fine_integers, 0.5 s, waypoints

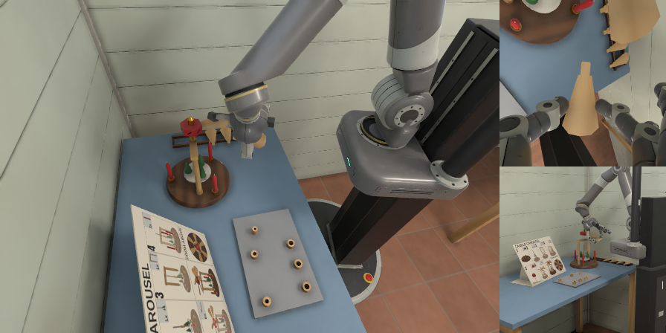R 443 12 251, -11 -46 -88, -11 -88 47, 34, tips 0 -31 176, 30 102 173, 0 27 178, -30 100 174. Base. Camera 473 573 774, -4 -65 -76, -100 -1 6
44338,1172,25124,26506,-1874,-1027,3441,0,-3088,17574,3035,10159,17332,0,2683,17809,-3034,9998,17353,0,0,0

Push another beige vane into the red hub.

50410,6485,27023,24813,-5724,37,2067,0,-2695,17487,3034,10129,17347,0,2065,17679,-3034,10066,17372,7,1,3
